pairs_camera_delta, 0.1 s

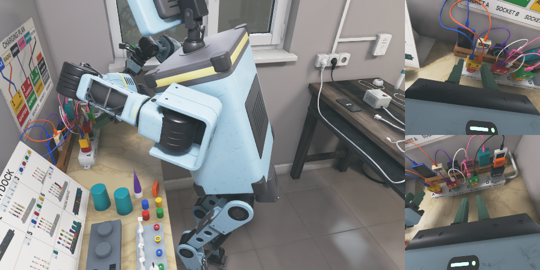R -380 -248 1248, -70 66 28, -23 -57 79, 19. L -422 -49 1097, -85 51 12, -22 -56 80, 40. Base. Camera 1580, 2 -82 -58

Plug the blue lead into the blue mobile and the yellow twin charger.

done
